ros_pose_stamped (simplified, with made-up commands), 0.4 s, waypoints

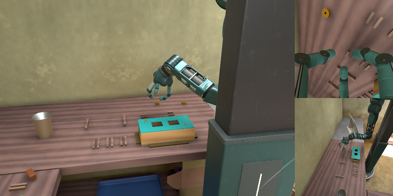R 390 194 112, 35 24 -91, -94 11 -33, 37, tips 0 -28 151, 23 13 151, -23 13 151. Base. Camera -621 358 534, 91 -11 -39, -13 -99 -3
pose: {position: {x: 0.3897, y: 0.1945, z: 0.1122}, orientation: {x: -0.667, y: 0.712, z: -0.030, w: 0.215}}
gripper: {position: 0.0374}
thumb: {thumb_x: 0.0000, thumb_y: -0.0279, thumb_z: 0.1512}
index: {index_x: 0.0231, index_y: 0.0134, index_z: 0.1507}
middle: {middle_x: -0.0228, middle_y: 0.0132, middle_z: 0.1508}
base: {forward: 0.0000, left: 0.0000, turn_left: 0.000}

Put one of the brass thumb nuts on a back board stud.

pose: {position: {x: 0.5206, y: 0.1690, z: 0.0459}, orientation: {x: -0.666, y: 0.746, z: -0.002, w: 0.006}}
gripper: {position: 0.0434}
thumb: {thumb_x: 0.0000, thumb_y: -0.0299, thumb_z: 0.1522}
index: {index_x: 0.0261, index_y: 0.0154, index_z: 0.1527}
middle: {middle_x: -0.0258, middle_y: 0.0152, middle_z: 0.1528}
base: {forward: 0.0001, left: 0.0000, turn_left: 0.000}
